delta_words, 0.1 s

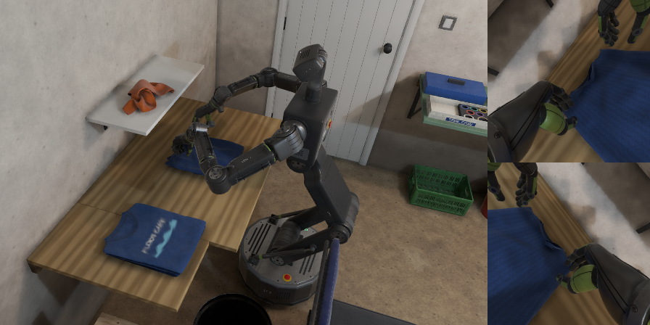R -126 1229 1698, 0 100 0, -100 0 -8, 23, tips 27 34 124, 21 75 127, 4 69 127, -13 67 122, -28 67 110. L -193 1228 1490, -1 100 0, 75 1 -66, 20, tips 15 -29 124, 21 -64 125, 4 -64 126, -13 -65 122, -27 -67 109. Base. Camera 1327, 5 65 76, 100 -7 0

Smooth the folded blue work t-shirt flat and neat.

R right 0 open 16t541552464i505561478m500575484r496560490l491534493 L right 0 open 1t500500500i500500500m500499499r500500500l500500500 B500500500
